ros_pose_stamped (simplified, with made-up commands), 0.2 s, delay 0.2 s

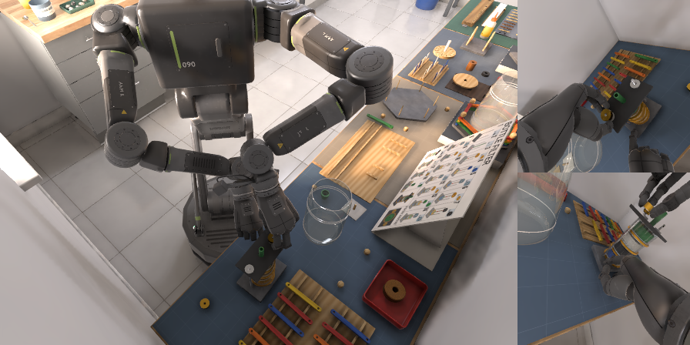R 436 108 10, 20 3 -98, 97 14 20, 0, tips 32 78 95, 29 110 122, 6 40 64, -10 37 59, -22 37 54. L 515 148 170, 0 -1 -100, -91 -42 1, 24, tips 15 -28 124, 24 -67 125, 6 -67 125, -10 -43 56, -22 -41 51. Base. Camera 865 92 893, -61 4 -79, 9 100 -2
right_pose: {position: {x: 0.4363, y: 0.1081, z: 0.0103}, orientation: {x: 0.650, y: 0.753, z: 0.077, w: 0.064}}
right_gripper: {position: 0.0000}
right_thumb: {thumb_x: 0.0325, thumb_y: 0.0781, thumb_z: 0.0946}
right_index: {index_x: 0.0285, index_y: 0.1100, index_z: 0.1215}
right_middle: {middle_x: 0.0055, middle_y: 0.0401, middle_z: 0.0642}
right_ring: {ring_x: -0.0100, ring_y: 0.0375, ring_z: 0.0590}
right_little: {little_x: -0.0221, little_y: 0.0374, little_z: 0.0544}
left_pose: {position: {x: 0.5155, y: 0.1476, z: 0.1698}, orientation: {x: 0.843, y: -0.538, z: 0.002, w: 0.005}}
left_gripper: {position: 0.0240}
left_thumb: {thumb_x: 0.0154, thumb_y: -0.0282, thumb_z: 0.1236}
left_index: {index_x: 0.0242, index_y: -0.0674, index_z: 0.1250}
left_middle: {middle_x: 0.0059, middle_y: -0.0669, middle_z: 0.1246}
left_ring: {ring_x: -0.0099, ring_y: -0.0430, ring_z: 0.0559}
left_little: {little_x: -0.0217, little_y: -0.0414, little_z: 0.0507}
base: {forward: 0.0000, left: 0.0000, turn_left: 0.000}

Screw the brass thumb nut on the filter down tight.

right_pose: {position: {x: 0.4352, y: 0.1057, z: 0.0046}, orientation: {x: 0.652, y: 0.753, z: 0.065, w: 0.058}}
right_thumb: {thumb_x: 0.0324, thumb_y: 0.0783, thumb_z: 0.0944}
right_index: {index_x: 0.0278, index_y: 0.1016, index_z: 0.1239}
right_middle: {middle_x: 0.0055, middle_y: 0.0399, middle_z: 0.0650}
right_ring: {ring_x: -0.0100, ring_y: 0.0377, ring_z: 0.0591}
right_little: {little_x: -0.0217, little_y: 0.0375, little_z: 0.0552}
left_pose: {position: {x: 0.5171, y: 0.1477, z: 0.1706}, orientation: {x: 0.994, y: -0.109, z: 0.000, w: 0.000}}
left_gripper: {position: 0.0276}
left_thumb: {thumb_x: 0.0153, thumb_y: -0.0250, thumb_z: 0.1236}
left_index: {index_x: 0.0242, index_y: -0.0675, index_z: 0.1250}
left_middle: {middle_x: 0.0059, middle_y: -0.0682, middle_z: 0.1247}
left_ring: {ring_x: -0.0099, ring_y: -0.0408, ring_z: 0.0590}
left_little: {little_x: -0.0217, little_y: -0.0404, little_z: 0.0538}
base: {forward: -0.0001, left: 0.0000, turn_left: 0.000}
